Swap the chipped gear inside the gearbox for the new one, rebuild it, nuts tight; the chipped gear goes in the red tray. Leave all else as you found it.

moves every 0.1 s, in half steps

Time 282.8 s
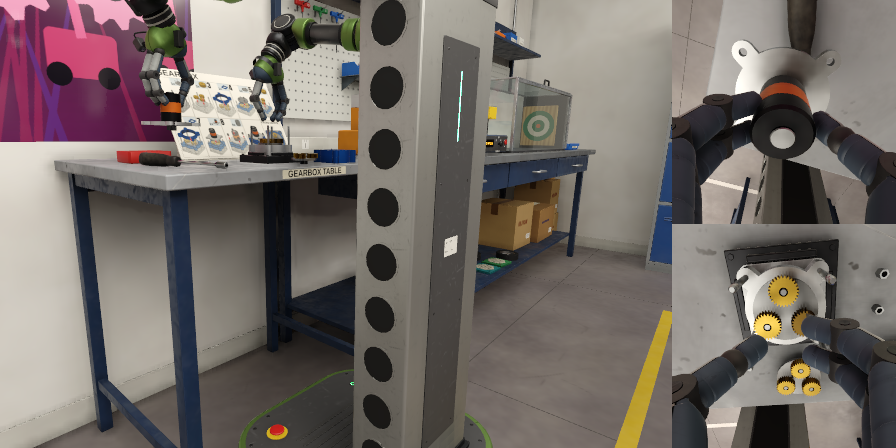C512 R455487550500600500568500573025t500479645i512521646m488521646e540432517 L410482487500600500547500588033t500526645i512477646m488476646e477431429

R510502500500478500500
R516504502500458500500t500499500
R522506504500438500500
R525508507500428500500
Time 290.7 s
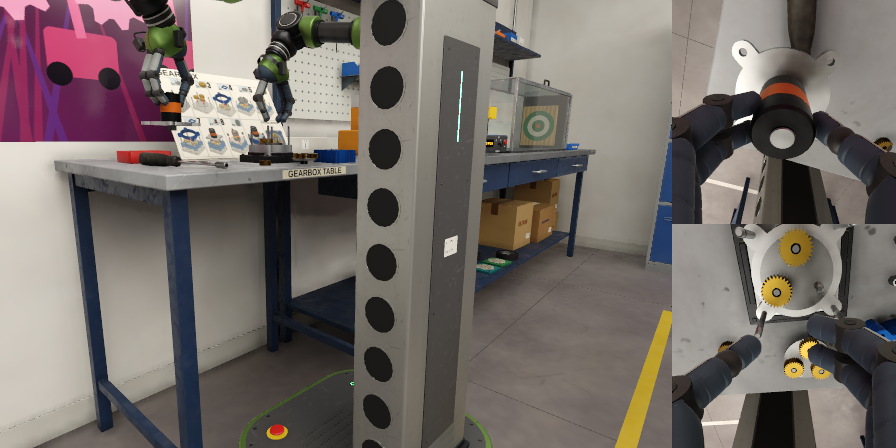C512 R459487545500600500568501573032t500475645i512524647m488524646e545432513 L410482487500600500547500588033t500526645i512477646m488475646e477431429

R518498639
R518498639
R518498639
R518498639
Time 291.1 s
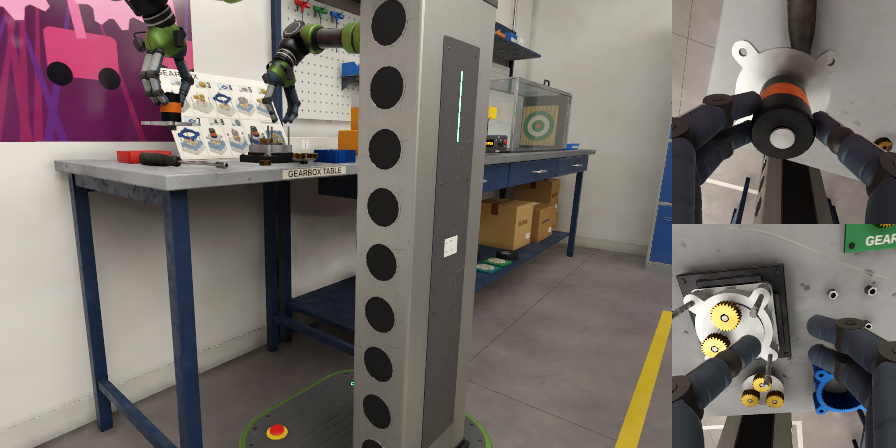C512 R462487567500600500568501573032t500475645i512524647m488524646e536432520 L410482487500600500547500588033t500526645i512477646m488475646e477431429

R518500639
R518504639
R516524622
R513552600
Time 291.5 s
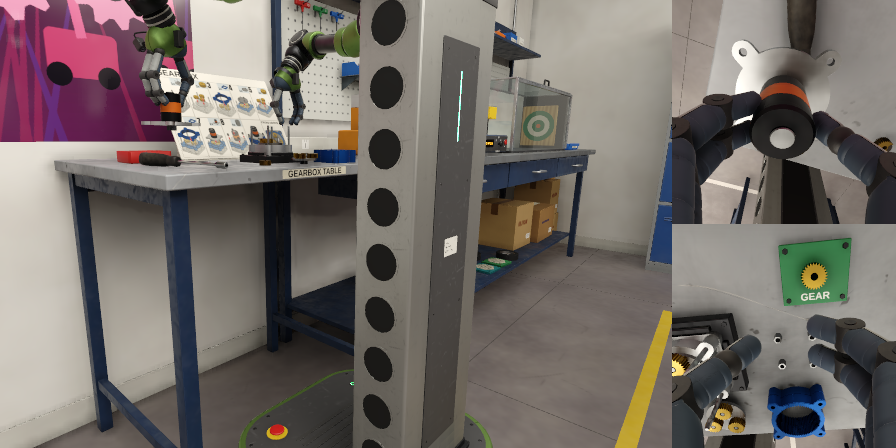C512 R464488590500600500568500573032t500475645i512524647m488524646e528430533 L410482487500600500547500588033t500526645i512477646m488475646e478431429

R511576564
R507582533
R504564511
R502538501
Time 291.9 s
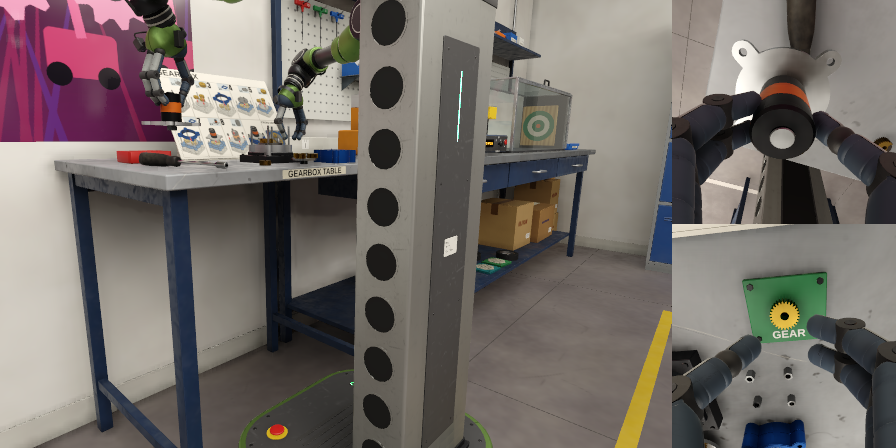C512 R465501598500600500568500573032t500475645i512524647m488524646e525428540 L411482487500600500547500588033t500526645i512477646m488475646e478431429

hold
hold
hold
R501500498
R500514497
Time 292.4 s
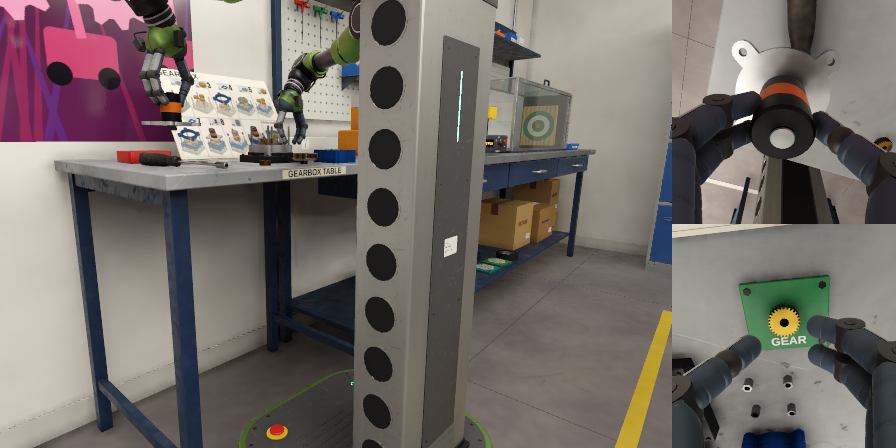C512 R465503598500600500568500573032t500475645i512524647m488524646e524428541 L411482487500600500547500588033t500526645i512477646m488475646e478431429

R500528497
R500540497
R500542497
R501538498
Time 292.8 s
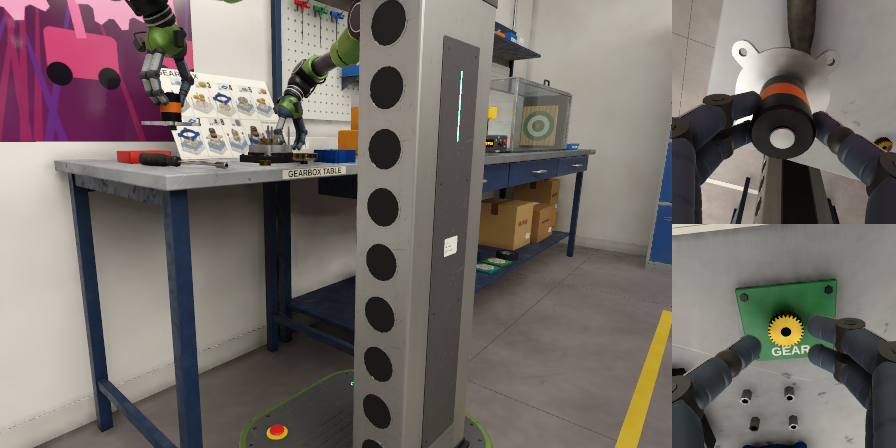C512 R465508598500600500568500573032t500475645i512524647m488524646e523427542 L411482487500600500547500588033t500526645i512477646m488475646e478431429

R501530498
R502518497
hold
hold
